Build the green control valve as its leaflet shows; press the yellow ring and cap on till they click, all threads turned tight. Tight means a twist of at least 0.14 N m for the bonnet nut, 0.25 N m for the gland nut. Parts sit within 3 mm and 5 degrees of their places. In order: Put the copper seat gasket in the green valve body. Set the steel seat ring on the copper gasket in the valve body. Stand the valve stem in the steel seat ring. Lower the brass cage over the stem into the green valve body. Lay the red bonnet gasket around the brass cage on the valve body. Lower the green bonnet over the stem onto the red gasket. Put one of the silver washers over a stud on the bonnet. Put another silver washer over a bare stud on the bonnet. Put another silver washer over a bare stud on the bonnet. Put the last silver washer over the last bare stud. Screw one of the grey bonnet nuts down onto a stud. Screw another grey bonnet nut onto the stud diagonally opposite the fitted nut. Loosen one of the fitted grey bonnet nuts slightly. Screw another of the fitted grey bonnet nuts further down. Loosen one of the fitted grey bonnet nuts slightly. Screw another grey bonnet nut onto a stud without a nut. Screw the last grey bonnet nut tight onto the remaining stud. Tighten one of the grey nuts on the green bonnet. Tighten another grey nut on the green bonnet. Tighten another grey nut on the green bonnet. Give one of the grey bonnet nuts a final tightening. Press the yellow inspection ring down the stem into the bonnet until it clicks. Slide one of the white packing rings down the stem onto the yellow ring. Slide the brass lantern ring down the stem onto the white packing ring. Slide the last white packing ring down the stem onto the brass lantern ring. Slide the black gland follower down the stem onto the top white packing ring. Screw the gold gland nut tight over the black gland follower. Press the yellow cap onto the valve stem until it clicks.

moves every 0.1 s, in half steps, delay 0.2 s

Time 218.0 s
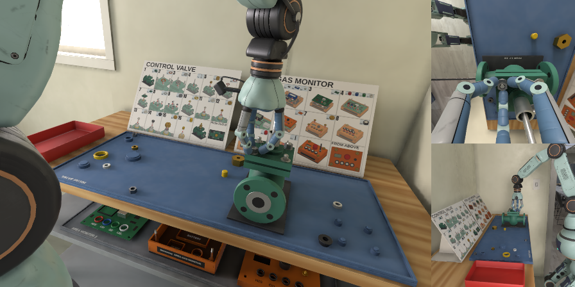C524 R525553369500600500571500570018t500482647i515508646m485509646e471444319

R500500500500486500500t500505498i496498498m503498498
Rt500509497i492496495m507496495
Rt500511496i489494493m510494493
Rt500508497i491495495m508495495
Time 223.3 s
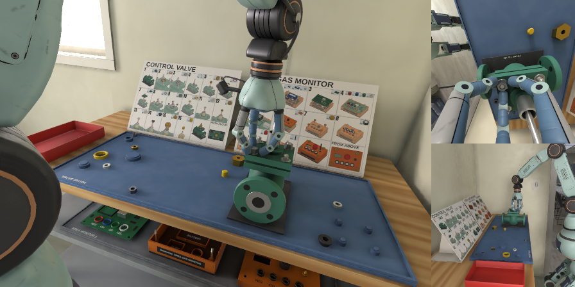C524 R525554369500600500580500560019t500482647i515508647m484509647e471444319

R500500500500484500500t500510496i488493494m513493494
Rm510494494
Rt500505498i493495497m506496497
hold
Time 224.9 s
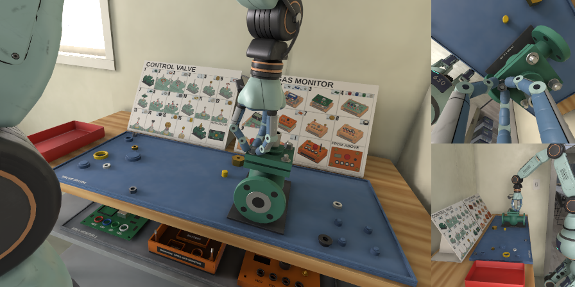C524 R525554369500600500600500492016t500482646i514505645m489511645e471444319

R500500500502402499500t500505501i498501502m500496502
R500500500502396499500t500510501i494498502m500496502
R500500500500404500500t500504500i497500501m502496500
R500500500500430500500t500499500i496498500m504497500
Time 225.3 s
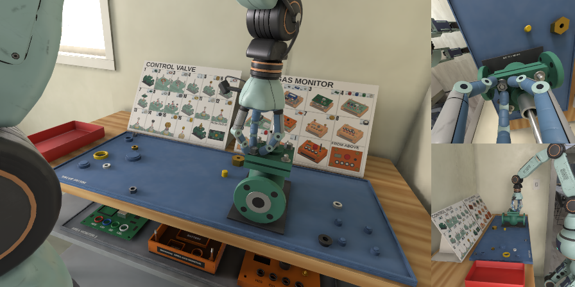C524 R525554369500600500585500552020t500481647i516508646m485510647e471444319

Rt500505497i495497497m506497497
R502500499500524500500t500511495i490493494m510495494
R500500500500568500500t500514494i487491491m513493492
R500500500500592500500m511493494
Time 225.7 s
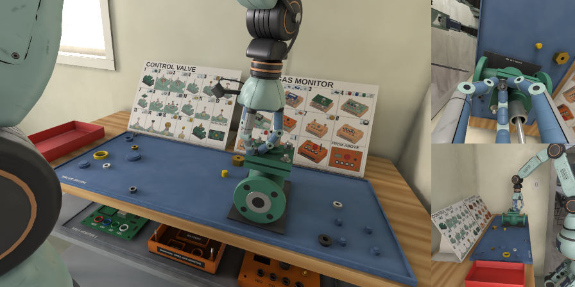C524 R525554369500600500560500580015t500483647i513508647m487507647e471444319

R501500502498600501500t500512495m510491494
R501498502498600501500i487494493m509489494
R500498500499586498500t500507497i491497496m506493496
R500500500499554498500t500502499i497501499m501498499
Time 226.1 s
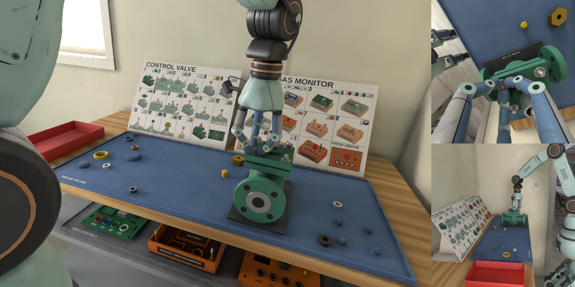C524 R525554369500600500597500524012t500485646i513504645m490509646e471445319

Rt500499500i501502500m498501500
R501500502502482499500t500496500i503504500m496502500
R501500502503452501500t500495500i505504500m495502500
R500500500501422502500t500493500i505505501m493502501
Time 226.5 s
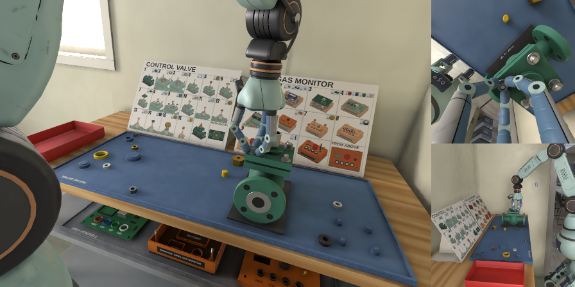C524 R525554369500600500600500493015t500483647i514504645m488511646e471444319

R500500500500404500500t500505500i497501501m501496501
R500500500500398500500t500505500i497501501m502496501
R500500500500402500500t500506500i496499501m504496500
R502502499500430500500t500499499i496498500m505497499
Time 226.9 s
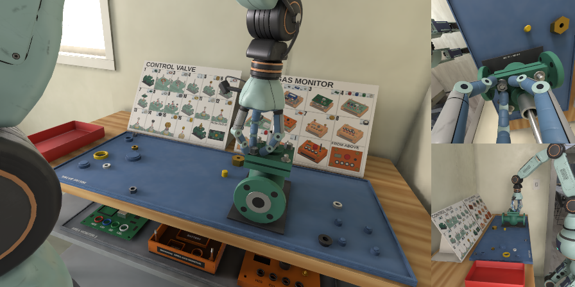C524 R525554369500600500586500552022t500480647i517508646m484510647e471444319

R500500500500470500500i495498500
R500500500500524500500t500505498i496498498m504497498
R500500500500568500500t500510497i491495495m508495495
R500500500500592500500t500513495i487493492m513492492
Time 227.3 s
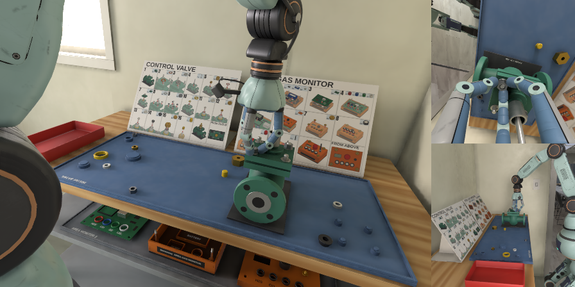C524 R525554369500600500560500580016t500481646i513507647m488507647e471444319

R500500500500602500500i486494492
R500500500500598500500i486495492m511489492
R500500500500588500500t500508496i490497495m507492495
R499500498500554500500t500502499i498500499m501496499
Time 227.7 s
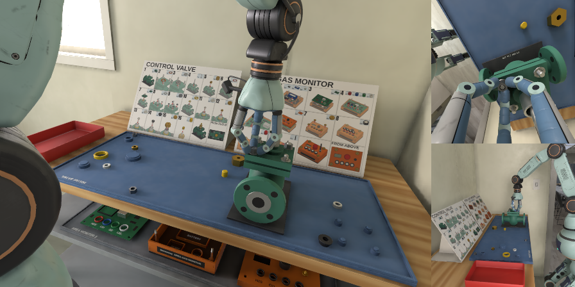C524 R525554369500600500597500523013t500484646i513505646m491511646e471444319

Rt500498500i503501501m497498500
R500500500500482500500t500496500i505503501m495499500
R500500500500450500500t500494500i506504501m493500500
R500500500500422500500t500494500i506505500m491501500
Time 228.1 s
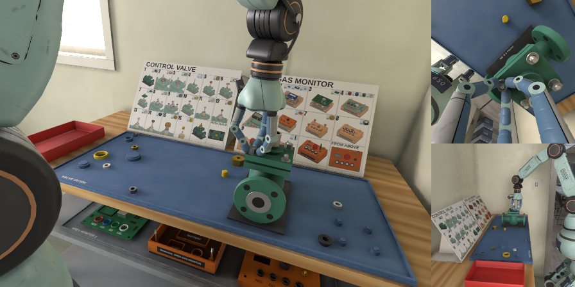C524 R525554369500600501600500493016t500483646i514506646m490512646e471444319

R500500500500404500500t500504501i496500501m500496501
R500500500500398500500t500509500i496499500m502496500
R500500500500404500500t500505500m503497500
R501500502500430500500t500500499i495497500m504497500
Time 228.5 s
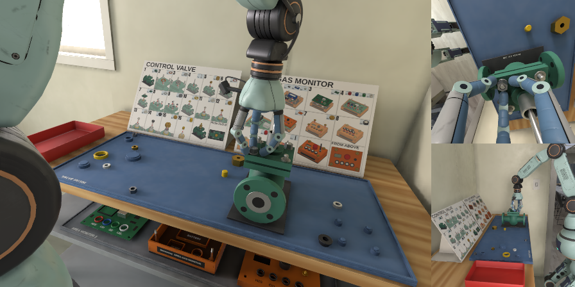C524 R525554369500600500585500552022t500480647i517509647m484510647e471444319

R501500502500460500500m504498500
R500500500500482500500t500502499i499500499m501500499
Rt500507498i496498497m504498497
Rt500510496i491495494m508496495
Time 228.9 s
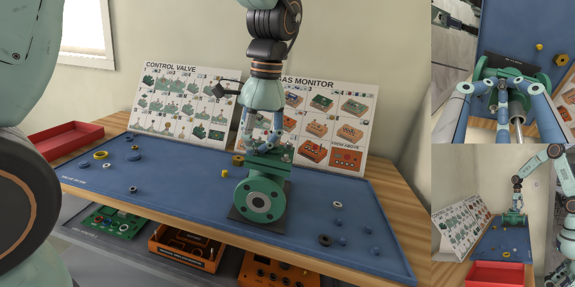C524 R525554369500600500555500583016t500482647i513507647m487507647e471444319

Rt500508497
R500500500500510500500
R500498500500542500500
R501498502500574500500m507495496
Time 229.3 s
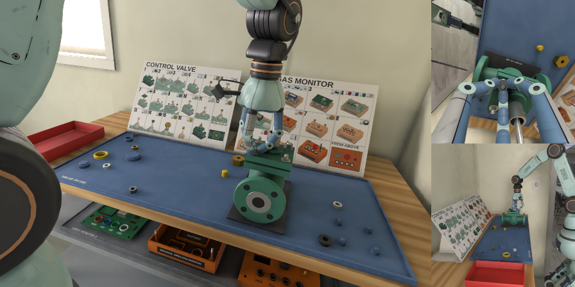C524 R525554369500600500553500585013t500485646i512508646m488507645e471444319

R501500502500594500500
R500500500500600500500
R501500502499596498500t500509496i488497495m506492496
R501500502499586498500t500506497i491498496m505494497
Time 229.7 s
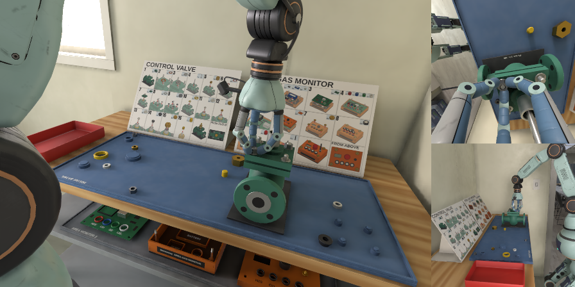C524 R525554369500600500591500541013t500485646i513505646m490509645e471445319

R501500502500554500500t500502499i497500499m501498499
Rt500499500i501501500m499501500
R501500502500482500500t500497500i503502500m497501500
R500500500500450500500t500495500i505503500m495502500
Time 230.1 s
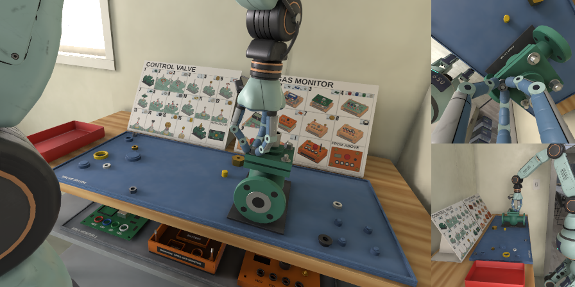C524 R525554369500600500600500491014t500484647i514505646m489510646e471444319

R500500500502422499500t500494499i505504500m493502500
R500500500502404499500t500504500i496500501m501497501
R500500500500396500500t500504500i496500501m501497501
R500500500500402500500t500507500i496499500
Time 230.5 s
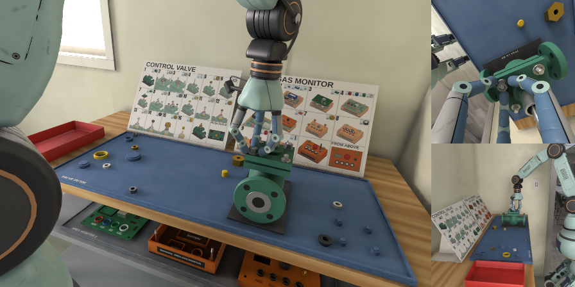C524 R525554369500600500594500534025t500478646i518509646m484511646e471444319

R500500500500430500500t500497500i495498500m504497500
R500500500500470500500t500501499i498499499m501499499
R500500500500524500500t500506498i494495497m506496497
R500502500500570500500t500510496i489493493m510494494
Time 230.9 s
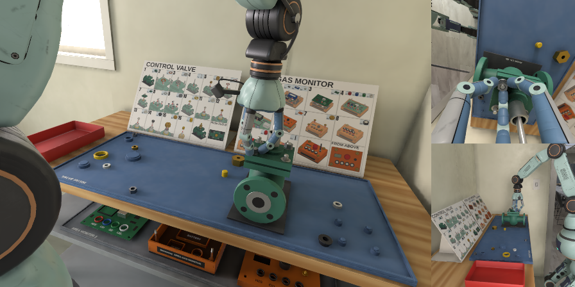C524 R525554369500600500559500580018t500482647i514509647m486508647e471444319

R500500500500592500500t500510496i487493493m511493494
R500500500498600501500t500510495m511491493
R500500500498598501500m510489493
R499500498500586500500t500507497i491497496m507492495
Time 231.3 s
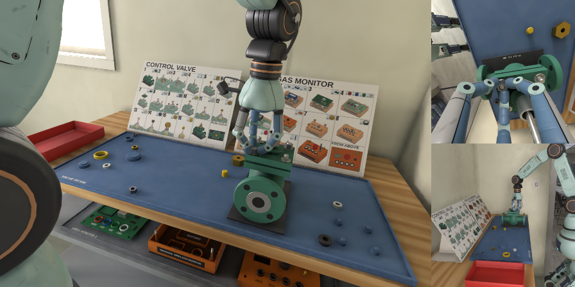C524 R525554369500600500591500542013t500484646i512506646m489510646e471444319

R500500500500554500500t500502499i497501499m501498499
R500500500500520500500t500498500i500503500m497500501
R500500500500482500500t500496500i502505500m495501501
R500500500500450500500t500495500i505506500m494502500
